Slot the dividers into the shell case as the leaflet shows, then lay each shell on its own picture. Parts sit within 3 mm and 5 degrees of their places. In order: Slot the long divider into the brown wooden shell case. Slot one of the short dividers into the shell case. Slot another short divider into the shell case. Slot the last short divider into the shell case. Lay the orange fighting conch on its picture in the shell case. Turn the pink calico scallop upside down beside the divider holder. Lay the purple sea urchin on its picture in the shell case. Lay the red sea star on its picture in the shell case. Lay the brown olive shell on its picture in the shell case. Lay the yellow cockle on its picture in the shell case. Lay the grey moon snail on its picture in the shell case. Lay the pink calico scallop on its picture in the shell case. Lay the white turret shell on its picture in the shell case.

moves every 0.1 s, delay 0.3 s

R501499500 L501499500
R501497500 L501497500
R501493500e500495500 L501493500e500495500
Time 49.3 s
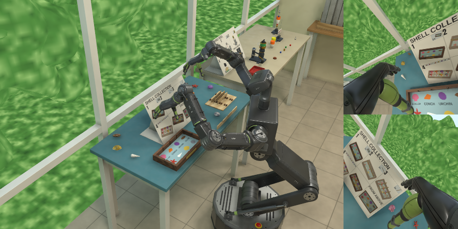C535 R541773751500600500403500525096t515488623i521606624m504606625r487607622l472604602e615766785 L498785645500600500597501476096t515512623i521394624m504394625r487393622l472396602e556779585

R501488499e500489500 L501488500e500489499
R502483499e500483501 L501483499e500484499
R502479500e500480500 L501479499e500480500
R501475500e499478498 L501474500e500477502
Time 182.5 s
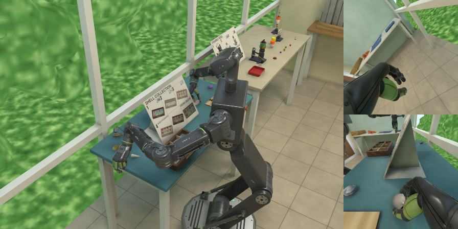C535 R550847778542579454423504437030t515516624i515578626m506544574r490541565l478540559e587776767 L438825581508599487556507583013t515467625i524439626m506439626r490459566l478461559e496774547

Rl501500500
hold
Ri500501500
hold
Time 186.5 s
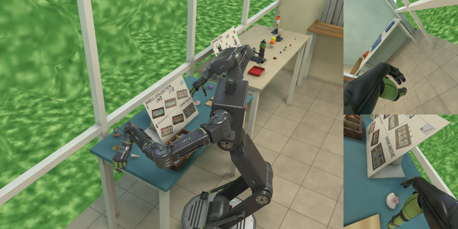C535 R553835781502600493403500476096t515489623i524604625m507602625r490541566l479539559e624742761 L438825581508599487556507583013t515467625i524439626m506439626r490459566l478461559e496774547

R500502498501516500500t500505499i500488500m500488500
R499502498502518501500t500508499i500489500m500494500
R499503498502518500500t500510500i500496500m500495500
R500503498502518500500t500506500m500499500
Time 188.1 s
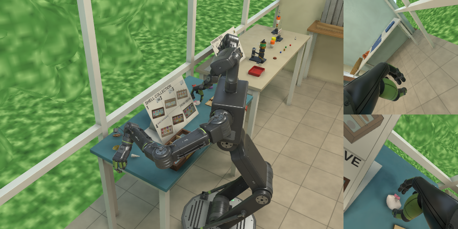C535 R550841779499600499424499565049t515514625i523578625m506579625r490541566l479539560e598723762 L438825581507599487556507583013t515467625i524439626m506439626r490459566l478461559e496774547

R501499499500503500500
R501499499
hold
hold
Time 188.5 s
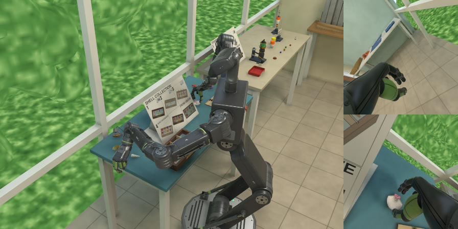C535 R550841779499600501432499573049t515514625i523578625m506579625r490541566l479539560e590722762 L438825581507599487556507583013t515467625i524439626m506439626r490459566l478461559e496774547

R501500499e494500500
R501501499e493501500
R501502498500501500500e495503501
R500503498
R500502498
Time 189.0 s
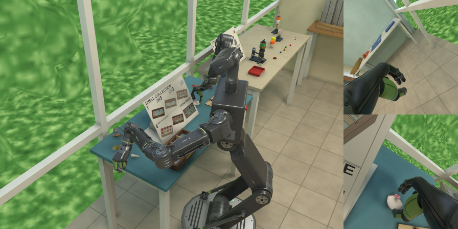C535 R550841779499600500432499574049t515514625i523578625m506579625r490541566l479539560e588722762 L438825581507599487556507583013t515467625i524439626m506439626r490459566l478461559e496774547

R501502498
R502503498e494503501
R501504499e491504501
R500504500e492504501
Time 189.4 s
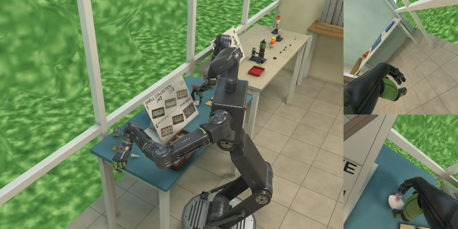C535 R550843779499600500433499574049t515514625i523578625m506579625r490541566l479539560e587723762 L438825581508599487556506583013t515467625i524439626m506439626r490459566l478461559e496774547

R501504499
R501504499
R501504499e491504501
R501504499
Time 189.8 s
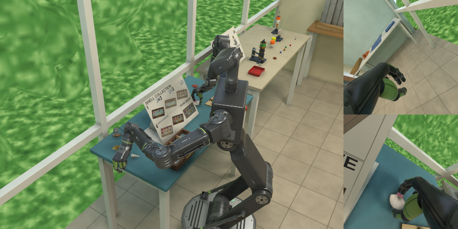C535 R550845779499600500433499574049t515514625i523578625m506579625r490541566l479539560e584725763 L438825581508599487556506583013t515467625i524439626m506439626r490459566l478461559e496774547

R500503499
R501498499
hold
hold
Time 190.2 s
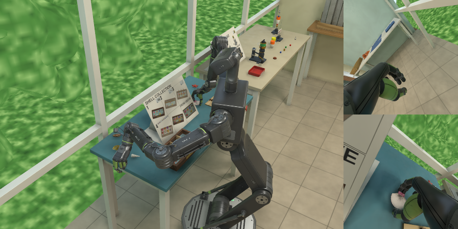C535 R550847779499600500433499574049t515514625i523578625m506578625r490541566l479539560e582727763 L438825581507599487556507583013t515467625i524439626m506439626r490459566l478461559e496774547

hold
R501499499
hold
hold
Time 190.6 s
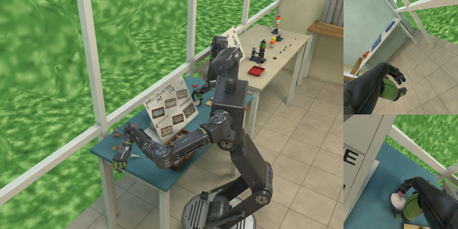C535 R550847779499600500433499574049t515514625i523578625m506579625r490541566l479539560e582726763 L438825581508599487556506583013t515467625i524439626m506439626r490459566l478461559e496774547

R501499498
R502498497
R503498496501501500500
R503497496502500501500
R503497496503500502500
R503497497503500503500
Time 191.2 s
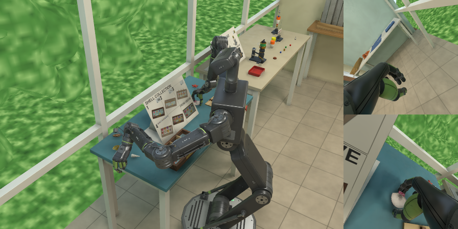C535 R550847778499600500433499574050t515514625i523578625m506579625r490541566l479539560e582726763 L438825581508599487556506583013t515467625i524439626m506439626r490459566l478461559e496774547

R503497497504500504500
R503497497505500504500
R504497496505500504500
R504498495505500505500
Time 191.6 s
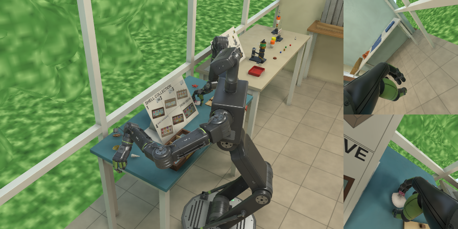C535 R551846777496600505433494574050t515514625i523578625m506579625r490541566l479539560e583727763 L438825581508599487556506583013t515467625i524439626m506439626r490459566l478461559e496774547

R503498496506500505500
R504498496506500505500
R504498495505500505500
R504497496504500504500
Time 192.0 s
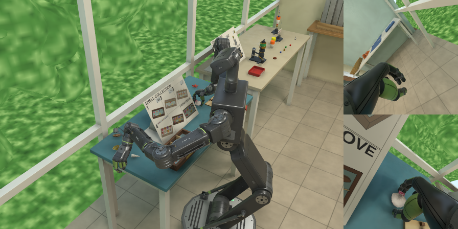C535 R552845776489599513434483574050t515514625i523578625m506579625r490541566l479539560e586730765 L438825580508599487556506583013t515467625i524439626m506439626r490459566l478461559e496774547

R504497496504500503500
R503497495504500503500
R504496495503500503500
R504495496502500503500
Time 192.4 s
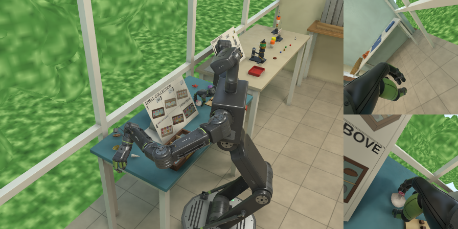C535 R553845775482596520436473572050t515514625i523578625m506579625r490541566l479539560e589734766 L438825581508599487556506583013t515467625i524439626m506439626r490459566l478461559e496774547

R504496496502499502500
R504496496502500501500
R504496496500500500500
R503495496499500499500
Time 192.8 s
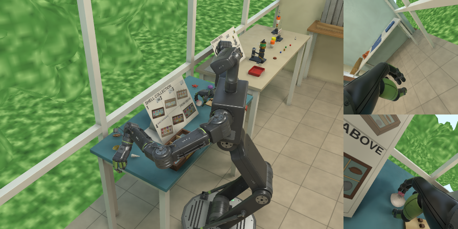C535 R555843773478595524437468571050t515514625i523578625m506579625r490541566l479539560e591736767 L438825581508599487556506583013t515467625i524439626m506439626r490459566l478461559e496774547

R503495496498500498500
R503495496497500498500
R503495496497500498500
R504496496498500498500
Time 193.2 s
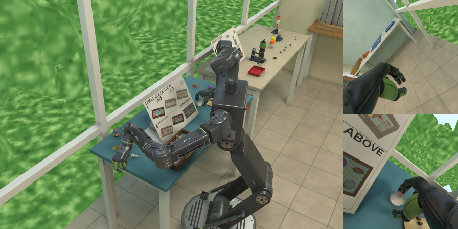C535 R556842772479595524437468571050t515514625i523578625m506579625r490541566l479539560e590735767 L438825581508599487556507583013t515467625i524439626m506439626r490459566l478461559e496774547

R504496496498500498500
R504497496498500498500
R504497496498500498500
R504497495
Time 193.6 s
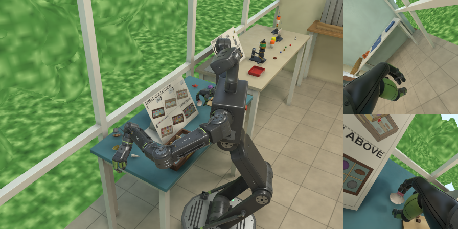C535 R557840770482596520436473572050t515514625i523578625m506579625r490541566l479539560e588731765 L438825581508599487556506583013t515467625i524439626m506439626r490459566l478461559e496774547

R504497495499500499500
R504498495
R504499495
R505499495
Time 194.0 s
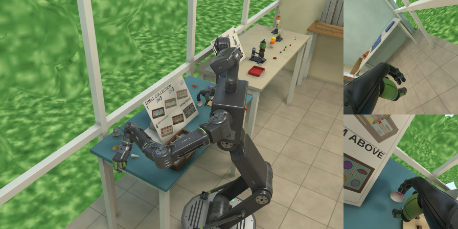C535 R559840768484597517435476572050t515514625i523578625m506579625r490541566l479539560e587728764 L438825581508599487556506583013t515467625i524439626m506439626r490459566l478461559e496774547

R505499495
R504499495
R504498495499500500500
R505498495
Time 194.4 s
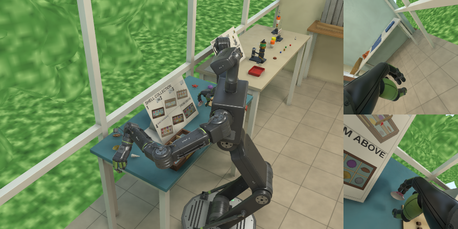C535 R560839766485597517435477572050t515514625i523578625m506579625r490541566l479539560e587728764 L438825581508599487556506583013t515467625i524439626m506439626r490459566l478461559e496774547

R504499495
R504499495
R505499496
R505499496500500499500
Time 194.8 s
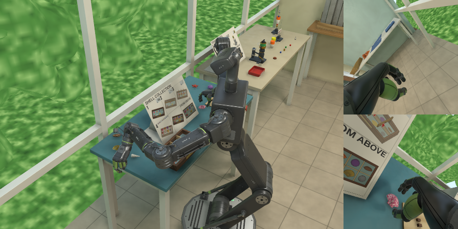C535 R562839764485598516435478573050t515514625i523578625m506579625r490541566l479539560e587728764 L438825580508599487556506583013t515467625i524439626m506439626r490459566l478461559e496774547

R504499495
R504498495
R505498495
R504497495
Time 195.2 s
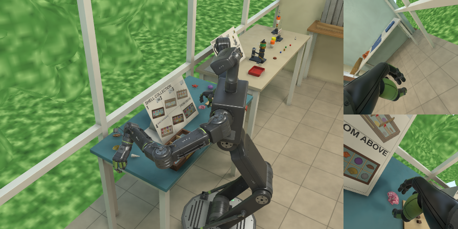C535 R564839763486598516435478573050t515514625i523578625m506579625r490541566l479539560e587729765 L438825581508599487556506583013t515467625i524439626m506439626r490459566l478461559e496774547

R504497495499500499500
R504496496
R503495497499500499500
R503495497499500499500
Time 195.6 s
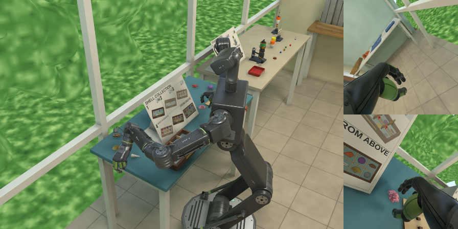C535 R565839761486598516435479573050t515514625i523578625m506579625r490541566l479539560e587729765 L438825581508599487556506583013t515467625i524439626m506439626r490459566l478461559e496774547

R503495497499500499500
hold
R501498499
hold
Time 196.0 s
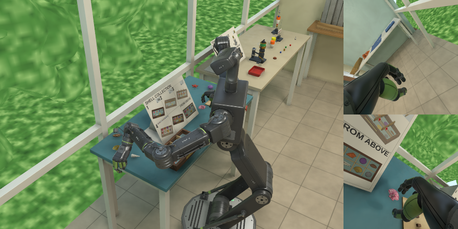C535 R567837760488598514434481573050t515514625i523578625m506579625r490541566l479539560e586727764 L438825580508599487556506583013t515467625i524439626m506439626r490459566l478461559e496774547

hold
R501492499
R501488500
R500492500
hold
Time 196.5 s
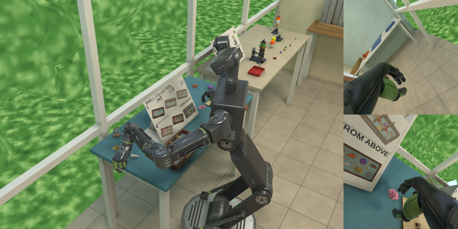C535 R567836759488598514434482573050t515514625i523578625m506579625r490541566l479539560e585726763 L438825581508599487556506583013t515467625i524439626m506439626r490459566l478461559e496774547

R501499499
hold
hold
hold
hold
